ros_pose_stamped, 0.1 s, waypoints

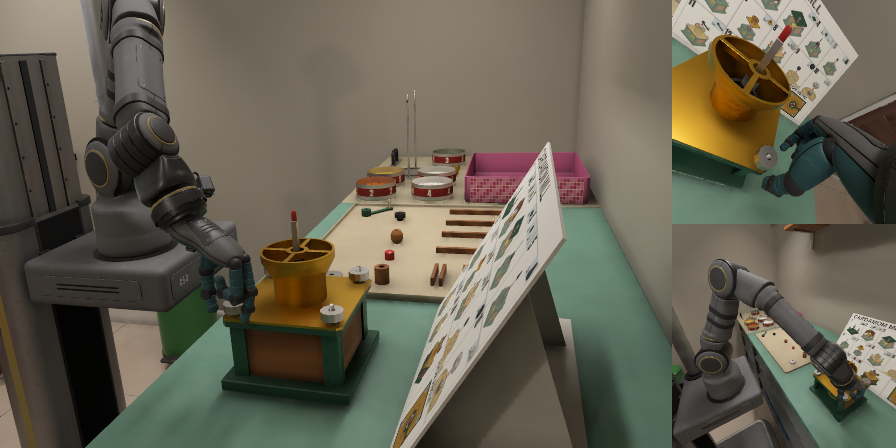R 399 -305 915, -2 1 -100, 93 -36 -2, 25, tips 11 13 105, 13 65 105, 5 37 62. Base. Camera 710 -876 1203, -28 92 -29, 96 27 -6
pose: {position: {x: 0.3991, y: -0.3046, z: 0.9148}, orientation: {x: -0.824, y: -0.566, z: 0.007, w: 0.010}}
gripper: {position: 0.0254}
thumb: {thumb_x: 0.0108, thumb_y: 0.0129, thumb_z: 0.1045}
index: {index_x: 0.0125, index_y: 0.0649, index_z: 0.1052}
middle: {middle_x: 0.0052, middle_y: 0.0368, middle_z: 0.0620}
base: {forward: 0.0000, left: 0.0000, turn_left: 0.000}

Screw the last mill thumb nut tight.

pose: {position: {x: 0.3991, y: -0.2897, z: 0.9137}, orientation: {x: -0.823, y: -0.565, z: 0.038, w: 0.053}}
gripper: {position: 0.0246}
thumb: {thumb_x: 0.0113, thumb_y: 0.0130, thumb_z: 0.1046}
index: {index_x: 0.0125, index_y: 0.0648, index_z: 0.1052}
middle: {middle_x: 0.0052, middle_y: 0.0368, middle_z: 0.0621}
base: {forward: 0.0000, left: -0.0004, turn_left: 0.000}
